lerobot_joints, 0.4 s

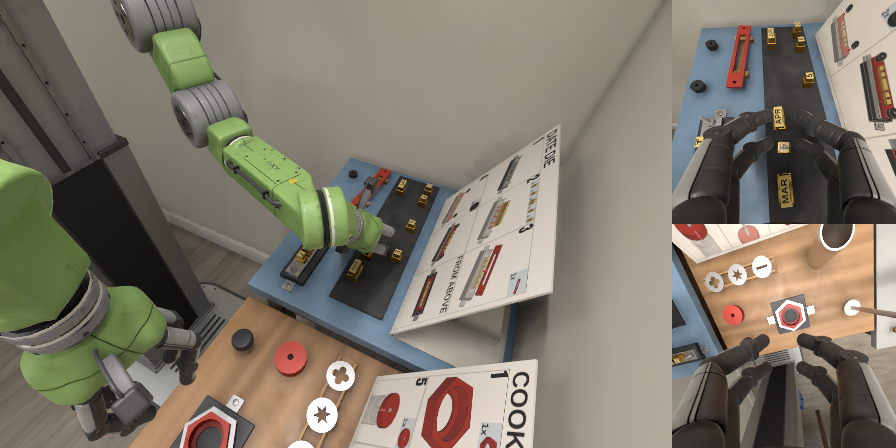R joints 4 -36 77 73 122 148 -139, 425 -211 192, 4 3 -100, -24 -97 -4, 30, tips 18 -23 147, 18 22 146, -18 22 146, -18 -23 147. L joints -21 11 17 64 2 -126 -127, 522 203 77, 9 68 -73, 99 -13 0, 23, tips 18 20 147, 18 -20 147, -18 -20 147, -18 20 146. Torso joints 839. Base. Camera 645 -232 566, -29 63 -72, 90 44 2
{"right_j1.pos": 3.5, "right_j2.pos": -35.6, "right_j3.pos": 77.3, "right_j4.pos": 73.4, "right_j5.pos": 122.1, "right_j6.pos": 147.7, "right_j7.pos": -138.8, "right_grip.pos": 24, "right_thumb_x.pos": 18.4, "right_thumb_y.pos": -23.2, "right_thumb_z.pos": 147.1, "right_index_x.pos": 18.4, "right_index_y.pos": 22.4, "right_index_z.pos": 146.5, "right_middle_x.pos": -18.4, "right_middle_y.pos": 22.4, "right_middle_z.pos": 146.5, "right_ring_x.pos": -18.4, "right_ring_y.pos": -22.9, "right_ring_z.pos": 146.7, "left_j1.pos": -21.5, "left_j2.pos": 11.0, "left_j3.pos": 16.7, "left_j4.pos": 64.1, "left_j5.pos": 1.8, "left_j6.pos": -125.7, "left_j7.pos": -126.6, "left_grip.pos": 19, "left_thumb_x.pos": 18.4, "left_thumb_y.pos": 19.6, "left_thumb_z.pos": 147.1, "left_index_x.pos": 18.4, "left_index_y.pos": -19.7, "left_index_z.pos": 146.9, "left_middle_x.pos": -18.4, "left_middle_y.pos": -20.2, "left_middle_z.pos": 146.6, "left_ring_x.pos": -18.4, "left_ring_y.pos": 20.3, "left_ring_z.pos": 146.5, "t1.pos": 839.2, "forward.pos": 0.0, "left.pos": 0.0, "turn_left.pos": 0.0}

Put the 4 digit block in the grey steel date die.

{"right_j1.pos": 3.5, "right_j2.pos": -35.6, "right_j3.pos": 77.3, "right_j4.pos": 73.4, "right_j5.pos": 122.1, "right_j6.pos": 147.7, "right_j7.pos": -138.8, "right_grip.pos": 24, "right_thumb_x.pos": 18.4, "right_thumb_y.pos": -23.2, "right_thumb_z.pos": 147.1, "right_index_x.pos": 18.4, "right_index_y.pos": 23.0, "right_index_z.pos": 146.8, "right_middle_x.pos": -18.4, "right_middle_y.pos": 23.0, "right_middle_z.pos": 146.8, "right_ring_x.pos": -18.4, "right_ring_y.pos": -23.1, "right_ring_z.pos": 147.0, "left_j1.pos": -21.5, "left_j2.pos": 12.9, "left_j3.pos": 13.9, "left_j4.pos": 60.3, "left_j5.pos": -1.0, "left_j6.pos": -120.1, "left_j7.pos": -126.7, "left_grip.pos": 18, "left_thumb_x.pos": 18.4, "left_thumb_y.pos": 19.6, "left_thumb_z.pos": 147.1, "left_index_x.pos": 18.4, "left_index_y.pos": -19.7, "left_index_z.pos": 146.9, "left_middle_x.pos": -18.4, "left_middle_y.pos": -20.2, "left_middle_z.pos": 146.6, "left_ring_x.pos": -18.4, "left_ring_y.pos": 19.7, "left_ring_z.pos": 146.4, "t1.pos": 839.2, "forward.pos": 0.2, "left.pos": -0.1, "turn_left.pos": 0.0}
